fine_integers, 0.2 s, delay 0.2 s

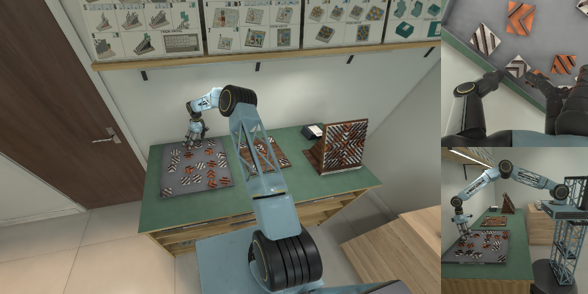R 905 126 74, 0 0 -100, -61 79 0, 41, tips 0 -33 176, 30 125 157, 0 31 178, -30 125 157. Base. Head -14 47. Camera 18 184 921, 66 -17 -73, -24 -97 0
90452,12602,7374,10117,-29683,32,4144,0,-3346,17584,3034,12458,15688,0,3129,17778,-3034,12458,15688,0,0,0,-2471,8206

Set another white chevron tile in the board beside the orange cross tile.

90651,13235,6716,10380,-29638,-41,4172,0,-3386,17575,3034,12472,15675,0,3139,17772,-3034,12472,15675,2,0,0,-2464,8208
